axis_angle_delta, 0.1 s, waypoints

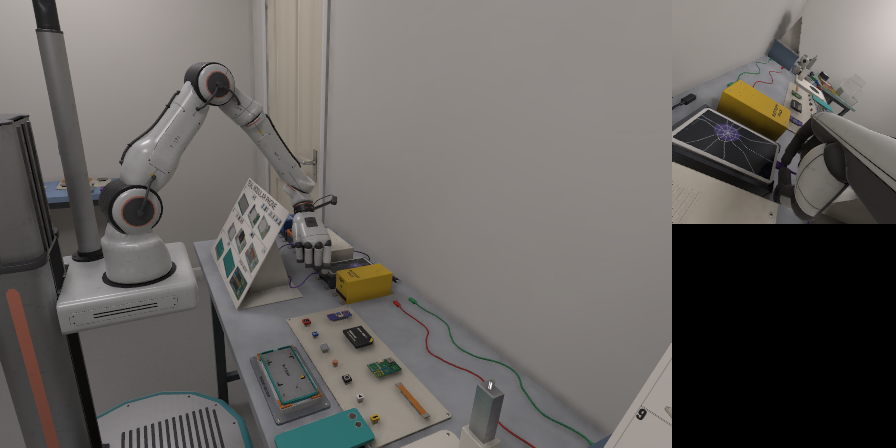R 550 -28 33, 2 -10 -99, -13 -99 10, 0, tips 22 54 154, 25 81 158, 9 64 89, -15 61 79, -31 60 72. Base. Camera 96 -1028 590, 42 84 -33, 90 -44 4

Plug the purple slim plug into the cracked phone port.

position: 0.7 0.0 0.0; rotation: 0.99 -0.01 0.16 4.2; gripper: 0.1; thumb: 0.5 2.2 -1.2; index: 0.5 -2.3 -1.4; middle: 0.0 -0.1 0.1; ring: 0.0 0.0 0.0; little: 0.1 0.0 0.0
